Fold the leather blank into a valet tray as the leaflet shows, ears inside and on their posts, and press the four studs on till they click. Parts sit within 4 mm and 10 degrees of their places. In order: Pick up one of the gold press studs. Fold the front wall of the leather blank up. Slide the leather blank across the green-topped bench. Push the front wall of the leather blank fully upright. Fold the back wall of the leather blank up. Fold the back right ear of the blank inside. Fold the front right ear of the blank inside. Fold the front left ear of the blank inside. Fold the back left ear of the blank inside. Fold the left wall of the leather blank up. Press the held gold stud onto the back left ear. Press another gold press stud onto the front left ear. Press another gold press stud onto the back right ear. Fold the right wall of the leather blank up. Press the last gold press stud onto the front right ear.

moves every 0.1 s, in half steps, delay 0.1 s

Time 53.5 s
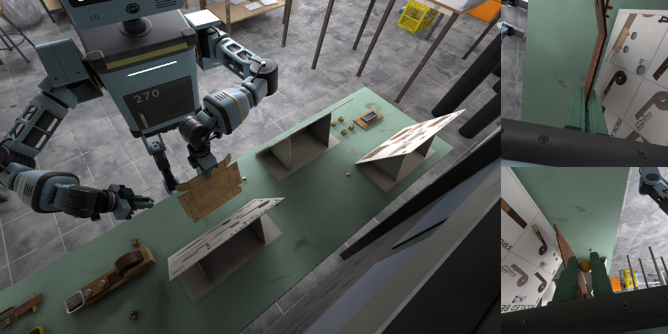C556 R421698343554576535438509578017e321661355 L468692366509599489562486423002e516631429

L490514499
hold
hold
L499534504500502500500
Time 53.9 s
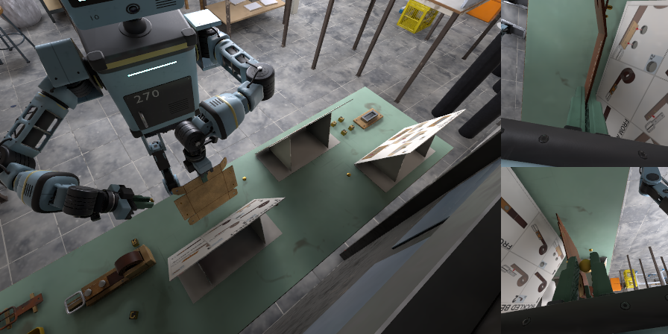C556 R421698343554576535438509578017e321661355 L466695365509599489562486423002e513634427

L494566513500504500500
L478568535
L462550553
L458560558e498528499
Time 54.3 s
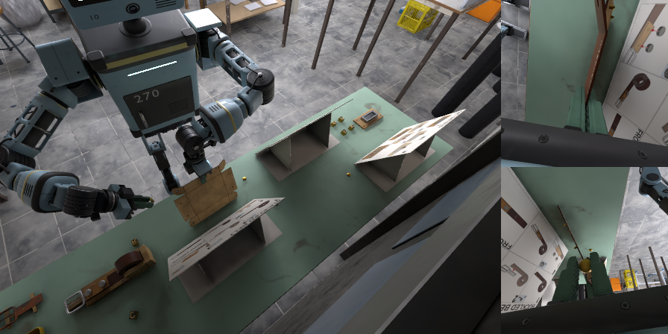C556 R421697343555576535438509578017e321661355 L462705371509599489561486422002e514639427

L462568551e496532499
L464564547e490534497
L464566547e489538496
L467572542e486544498
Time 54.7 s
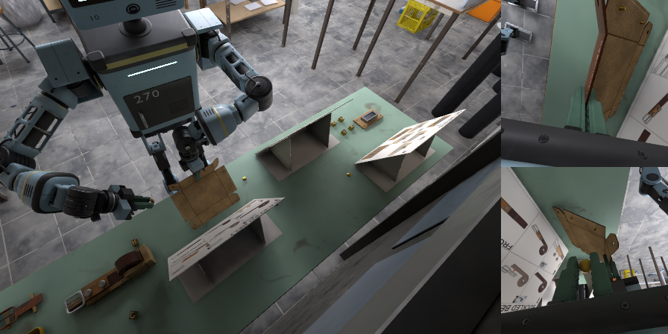C556 R421698343554576535438509578017e321661355 L454720381509599489560486422002e513646427

L474578534e485548499
L479580525e483548501
L485580520e485548501
L492558512e489536503
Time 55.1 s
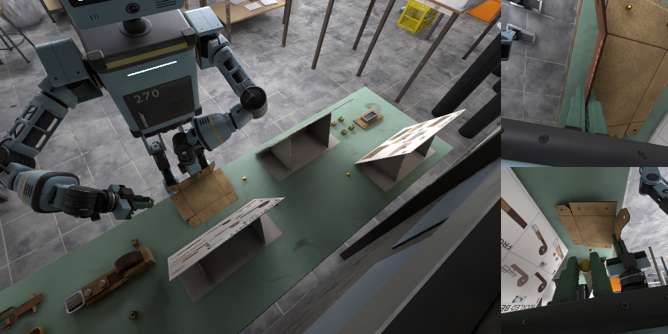C556 R421698343554576535438509578017e321661355 L448737388509599489560486422002e509656426

L496534507499500502522e493520502
L494514506e496508501
L492504512502500501540
L489496515502500501540
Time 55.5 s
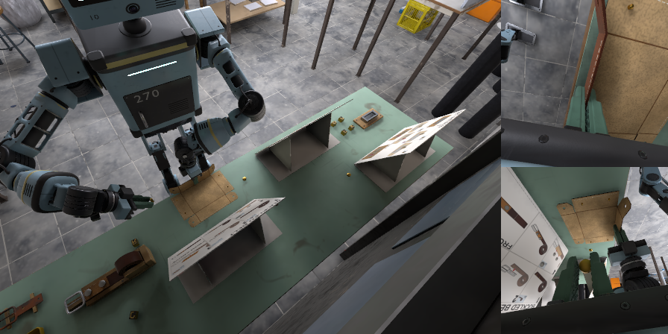C556 R421698343554576535438509578017e321661355 L447744390508599488560486422002e507662427

L489490513500500500540
L492478512500500500540
L493462508500500500540
L499452502502500501540
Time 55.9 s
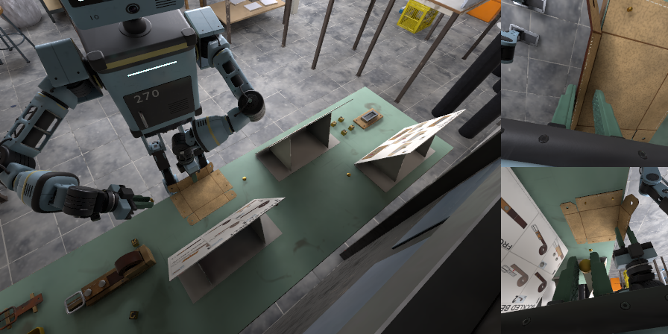C556 R421698343554576535438509578017e321661355 L445740393508599489561486422032e507661426

L506452496505500504540
L514466482514500509540
L522484471520500515540
L516494478515500511527
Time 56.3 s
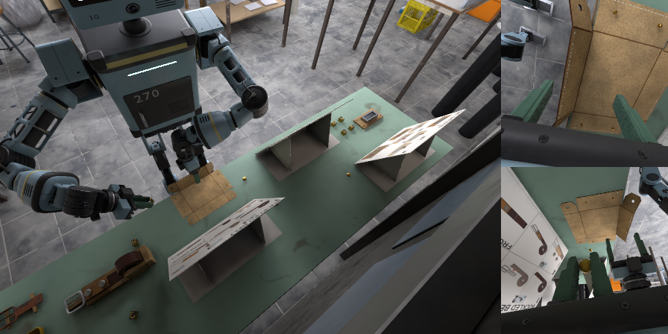C556 R421698343554576535438509578017e321661355 L447732391504600496561494421089e510656427

hold
hold
hold
L500504500500500500487
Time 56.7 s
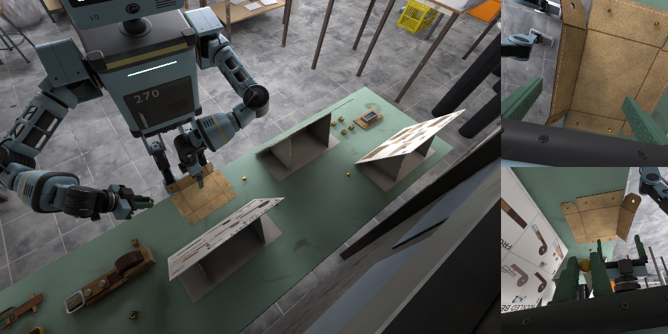C556 R421698343554576535438509578017e321661355 L448731389500600500561500421109e511656427

L499528504
L496552507499502502500
L494562506e489530503
L494558506
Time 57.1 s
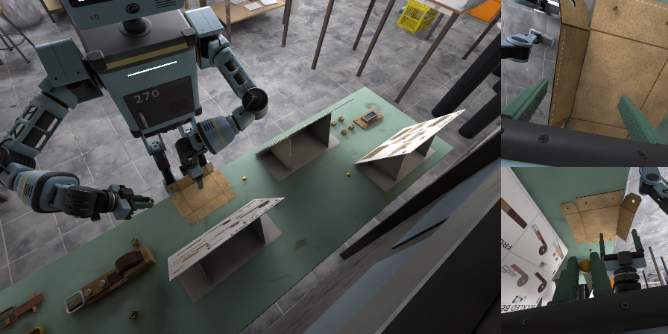C556 R421698343554576535438509578017e321661355 L447739390499600500560501420096e510659428

L496538505
L499520502
L501508498
L500508500
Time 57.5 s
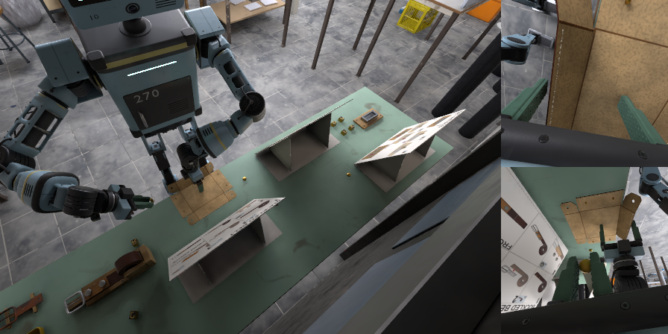C556 R421698343554576535438509578017e321661355 L447746390499600500560501420096e508664428

L499510502
L500510500
hold
hold
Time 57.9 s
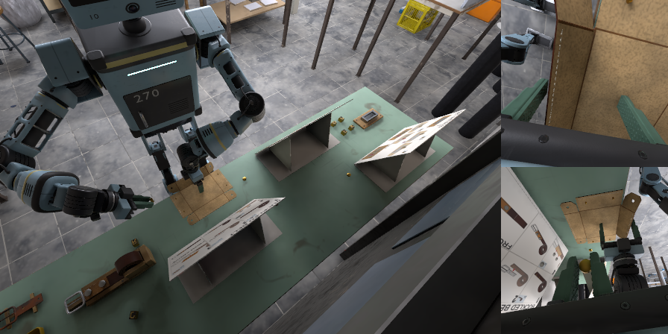C556 R421698343554576535438509578017e321661355 L447747390500600499560500420096e508665428

hold
hold
L499510502
L499512502
L503512499
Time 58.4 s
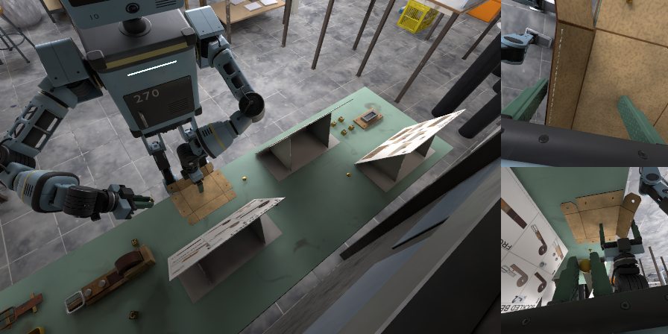C556 R421698343554576535438509578017e321661355 L447747390500600499561499420095e508665428

L507512492
L513512485
L514512482
hold
